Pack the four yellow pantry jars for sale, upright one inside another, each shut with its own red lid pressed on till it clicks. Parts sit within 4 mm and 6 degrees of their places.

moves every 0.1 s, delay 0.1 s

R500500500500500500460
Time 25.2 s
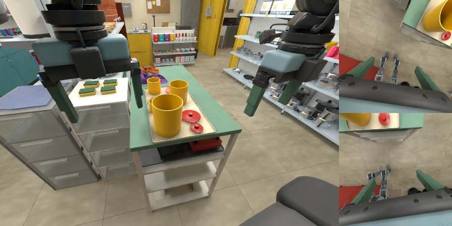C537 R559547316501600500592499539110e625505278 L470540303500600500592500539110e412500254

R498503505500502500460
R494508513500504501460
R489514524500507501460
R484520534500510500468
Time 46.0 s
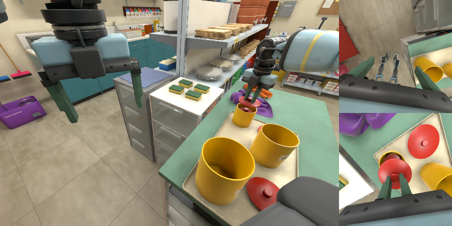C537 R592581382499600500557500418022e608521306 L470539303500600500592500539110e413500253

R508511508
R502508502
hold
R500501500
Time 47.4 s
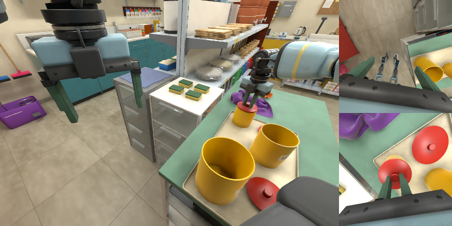C537 R592590382500600500557500418022e608524308 L470539303500600500592500539110e413500254

R500513500
R501514500
hold
hold
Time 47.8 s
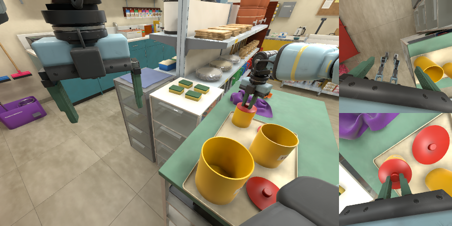C537 R592591383500600501556501417022e608525309 L470539303500600500592500539110e413500254

hold
R501498500
R502482499
R505461494e507489492
R508449486
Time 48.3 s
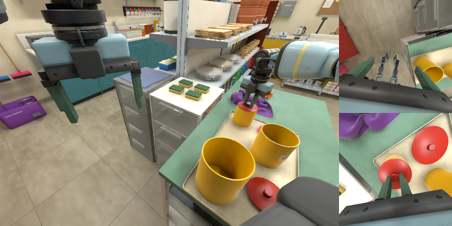C538 R593586382500600500557500418022e609522305 L470539303500600500592500539110e412500253

R513449477
R517455470
R516462464
R514466459
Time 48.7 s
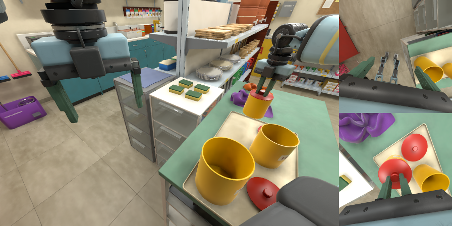C537 R598567373500600501557501418022e617518298 L470539303500600500592500539110e413500254

R509469455499499500500
R503472452e526520475
R495476450e522525479
R490482451e517521482
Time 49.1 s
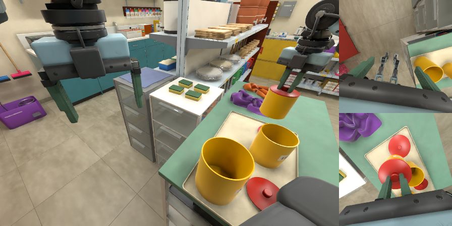C537 R602554354500600501557501418022e629523285 L470539303500600500592500539110e412500254

R487492458e513515484
R485501466e509508487
R487508476e507508490
R492512487499500501500e505510494
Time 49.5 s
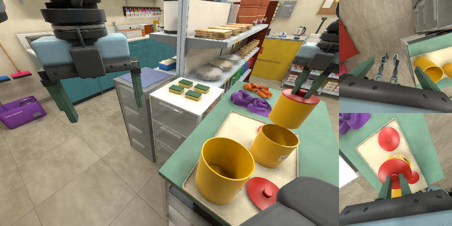C537 R597550336501600501557500418022e635530278 L470539303500600500592500539110e413500254

R497512494e503509497
R499507498e501504499
Re501497497
hold
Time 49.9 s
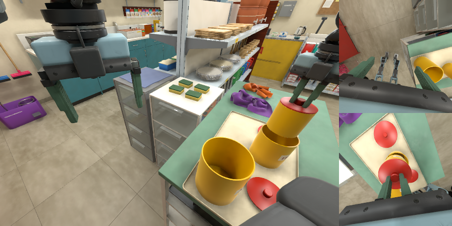C537 R595554332500600500557500418022e637534277 L470539303500600500592500539110e412500253

R500500500e500495498
Re501497497
hold
hold
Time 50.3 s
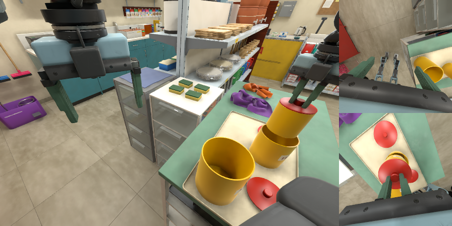C537 R595554332500600500557500418022e637532276 L470539303500600500592500539110e413500253

hold
R499508497e502511500
R498517494500500499500e503513498
R497526495e505496487
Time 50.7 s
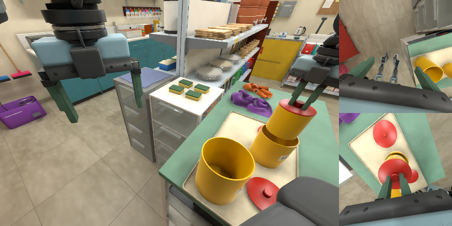C537 R595557331500600500557500418022e637534276 L470539303500600500592500539110e413500254

R499538497e505478478
R500547498
R501550499
R501546500
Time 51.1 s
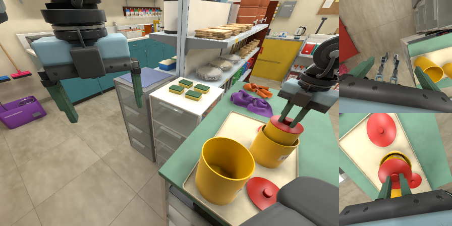C537 R595575330500600500557500418022e639529269 L470539303500600500592500539110e413500254

R500536500
R500524500
R500514499
R500507499
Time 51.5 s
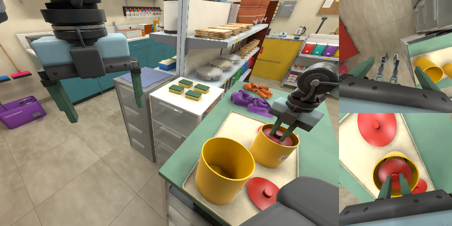C537 R595589330500600500557500418022e639529268 L470539303500600500592500539110e413500253

R500503500
R500502500
hold
hold
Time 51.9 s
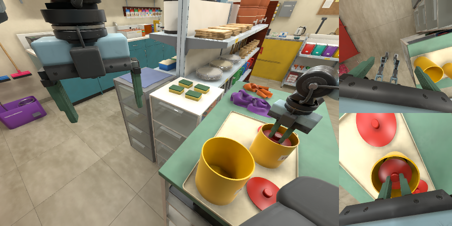C537 R595590330500600500557500418022e639529268 L470539303500600500592500539110e413500254

hold
R500501501
R500500501500499500510
R500500500500499500508
hold
R500499500
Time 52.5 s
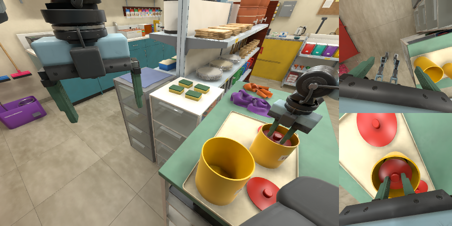C537 R595590330500600500557500418030e639528268 L470539303500600500592500539110e413500253

hold
hold
hold
R500487500500500500514
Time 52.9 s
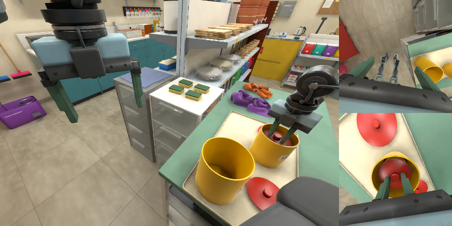C537 R595590330500600500557500418030e639529268 L470539303500600500592500539110e413500253

R500474500
R500473500
R500480500
R500489500
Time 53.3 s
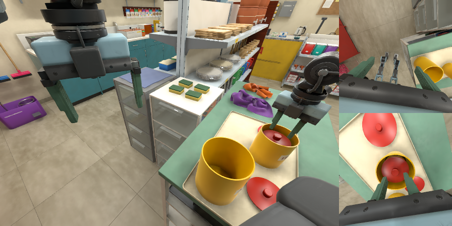C537 R595580330500600500557500418044e639528267 L470539303500600500592500539110e413500254

hold
hold
hold
B496501502
B484502508
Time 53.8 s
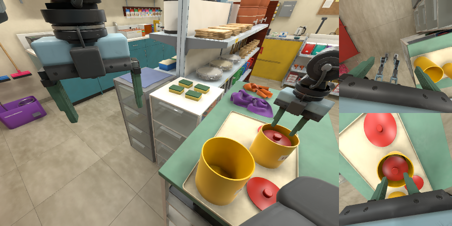C538 R595579330500600500557500418044e639528267 L470539303500600500592500539110e413500253

B469503517
B455504524
B448504528
B447504528
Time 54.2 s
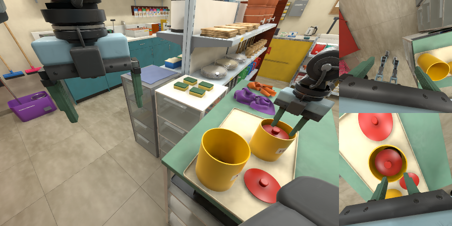C538 R595579330500600500557500418044e639528269 L470539303500600500592500539110e412500257

B454504525
B465503519
B481501511
hold
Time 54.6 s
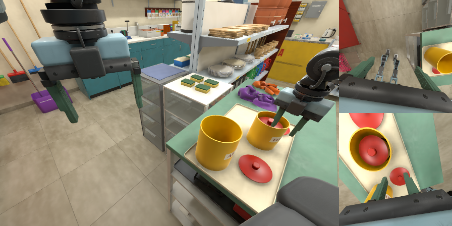C537 R595579330500600501557500418044e639528269 L470539303500600501592500539110e412500256

hold
hold
hold
hold
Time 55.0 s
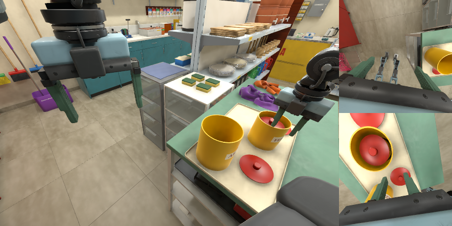C538 R595579330500600500557500418044e639528267 L470539303500600500592500539110e413500253

hold
hold
hold
hold
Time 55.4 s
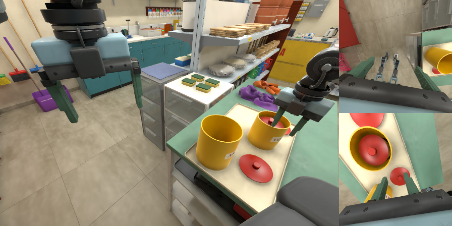C538 R595579330500600500557500418044e639528267 L470539303500600500592500539110e413500253

hold
R495504496
R488510491
R481516484
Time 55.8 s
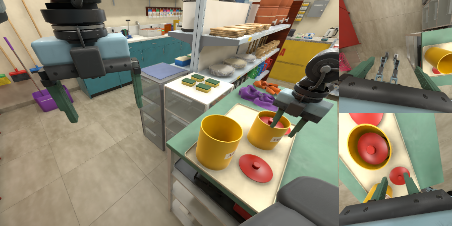C537 R592581328500600500557500418044e639528267 L470539303500600500592500539110e413500253

R475521479
R473526478
R474531479
R481533484
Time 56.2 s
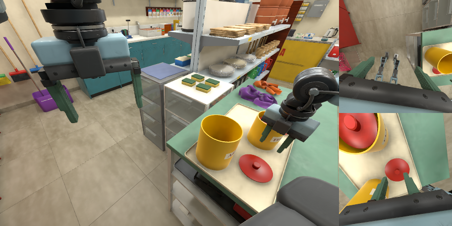C537 R583590320501600500557500418044e639528268 L470539303500600500592500539110e413500254

R488532490500500501500
R494525495
R498516498
R499508499
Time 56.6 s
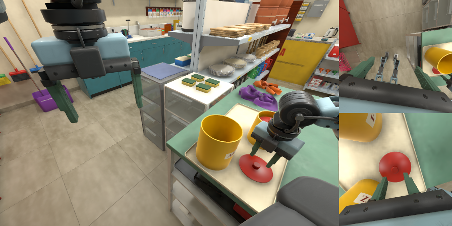C537 R578602316500600500557500418044e639532271 L470539303500600500592500539110e413500253

hold
R500501500
hold
hold
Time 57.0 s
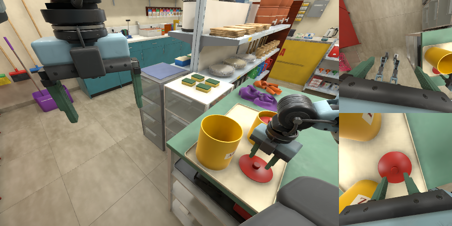C537 R578604316500600500557500418044e639532272 L470539303500600500592500539110e413500254

hold
R501513501
R501525501
R501525501
R501517501
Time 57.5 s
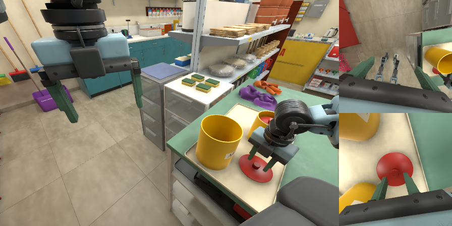C537 R578609317500600500557500418044e638534273 L470539303500600500592500539110e413500254

R500509500
hold
hold
R500500500500500500460
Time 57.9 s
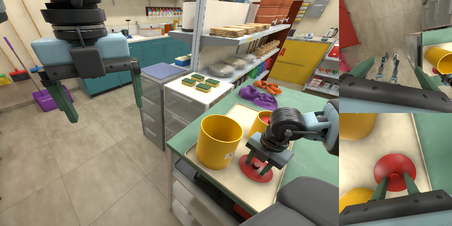C537 R578614317500600500557500418044e638536274 L470539303500600500592500539110e413500254

R500500500500500500460
R500500500500500500460
hold
hold
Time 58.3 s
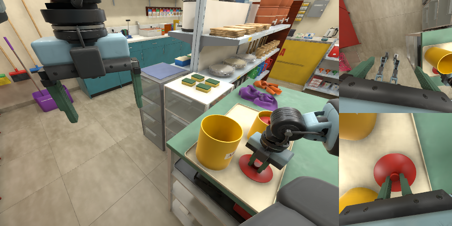C537 R578614317500600500557500418022e638536274 L470539303500600500592500539110e413500254

hold
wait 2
R501485500
R501470501
R502457503
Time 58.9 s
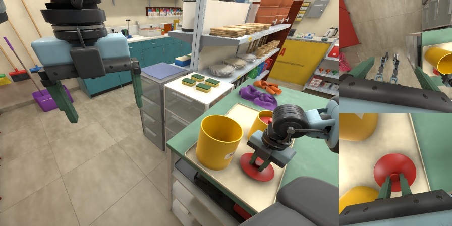C538 R579610317500600500557500418022e638534273 L470539303500600500592500539110e412500253

R504451505e502491490
R506448510
R510450515
R515454520
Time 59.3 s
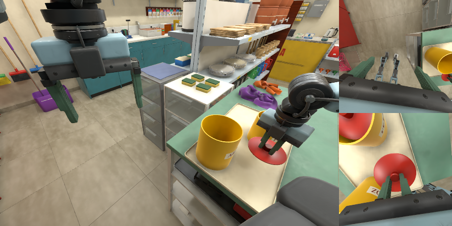C537 R581588320500600501557501418022e639530270 L470539303500600500592500539110e413500254

R519460526
R524469533
R527478537
R522488530
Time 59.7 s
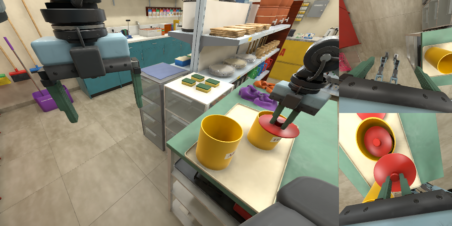C537 R590572332499600500557501418022e638534273 L470539303500600500592500539110e413500254

R515496521
R512498516
R512498515500500499500e493517514
R512498516e494508512
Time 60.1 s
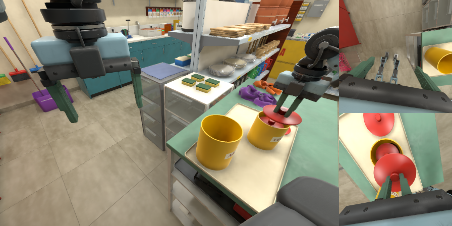C537 R597569341499600500558501418022e635545281 L470539303500600500592500539110e413500254

R514504521e495502510
R519514527e494505510
R517518523e496505507
R509518512
